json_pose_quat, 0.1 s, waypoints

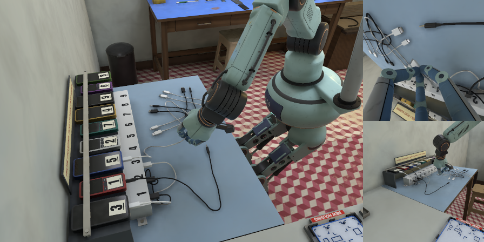R 501 254 73, 26 -45 -86, 69 70 -16, 6, tips 0 -16 142, 7 -6 147, -8 -5 148. Base. Camera 659 833 672, -18 -73 -66, -97 24 0
{"arm": {"position": [0.501, 0.254, 0.073], "rotation": [0.209, 0.346, 0.899, -0.168], "gripper": 0.006, "thumb": [0.000, -0.016, 0.142], "index": [0.007, -0.006, 0.147], "middle": [-0.008, -0.005, 0.148]}, "base": [0.000, 0.000, 0.000]}

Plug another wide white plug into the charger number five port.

{"arm": {"position": [0.515, 0.241, 0.073], "rotation": [0.284, 0.146, 0.924, -0.209], "gripper": 0.025, "thumb": [0.000, -0.012, 0.140], "index": [-0.022, -0.013, 0.129], "middle": [0.021, -0.012, 0.129]}}
